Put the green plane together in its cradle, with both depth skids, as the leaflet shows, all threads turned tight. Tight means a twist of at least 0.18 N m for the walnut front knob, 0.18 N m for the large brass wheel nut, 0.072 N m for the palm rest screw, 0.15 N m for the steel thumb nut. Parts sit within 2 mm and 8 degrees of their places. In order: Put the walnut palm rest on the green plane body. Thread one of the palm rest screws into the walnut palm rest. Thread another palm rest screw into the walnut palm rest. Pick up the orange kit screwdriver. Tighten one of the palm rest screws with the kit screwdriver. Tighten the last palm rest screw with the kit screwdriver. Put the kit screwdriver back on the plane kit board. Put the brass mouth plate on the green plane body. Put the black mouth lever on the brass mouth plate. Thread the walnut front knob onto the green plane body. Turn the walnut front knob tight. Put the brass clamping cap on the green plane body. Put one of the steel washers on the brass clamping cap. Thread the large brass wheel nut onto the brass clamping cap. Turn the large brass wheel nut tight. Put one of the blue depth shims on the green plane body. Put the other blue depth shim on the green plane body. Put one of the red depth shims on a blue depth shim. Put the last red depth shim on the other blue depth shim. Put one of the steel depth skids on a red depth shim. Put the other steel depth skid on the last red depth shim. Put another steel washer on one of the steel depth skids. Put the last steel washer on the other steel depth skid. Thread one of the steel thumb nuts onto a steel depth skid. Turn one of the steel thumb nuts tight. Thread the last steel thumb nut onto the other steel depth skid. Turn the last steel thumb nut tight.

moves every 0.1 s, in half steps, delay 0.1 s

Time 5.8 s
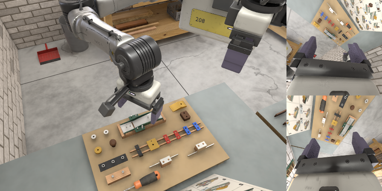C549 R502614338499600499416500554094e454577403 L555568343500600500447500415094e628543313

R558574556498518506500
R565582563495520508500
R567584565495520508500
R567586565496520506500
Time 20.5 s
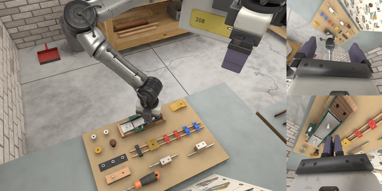C549 R510676376500600499600500494008e450584409 L555568343499600500447500415094e628543313

R529500562500396500500e495512510
R524502552500400500500e504498494
R517506537500420500500e511492485
R510510523500448500500
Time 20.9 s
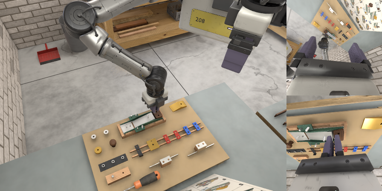C549 R516676388500600499576500565008e450585409 L555568343500600500447500415094e628543313

R505506510502474500500
hold
hold
hold
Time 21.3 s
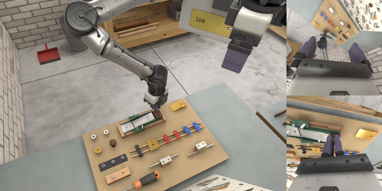C549 R516677389500600500571500570008e451584407 L555568343500600500447500415094e628543313

hold
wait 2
R500502502498500500500
R500506502
R500512502
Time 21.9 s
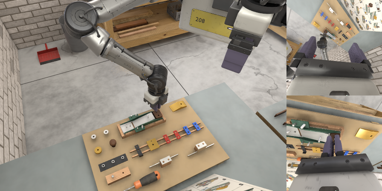C549 R516678389500600499572500570008e451585407 L555568343500600500447500415094e628543313

R500518500
R500522500
R500522500
R500514500
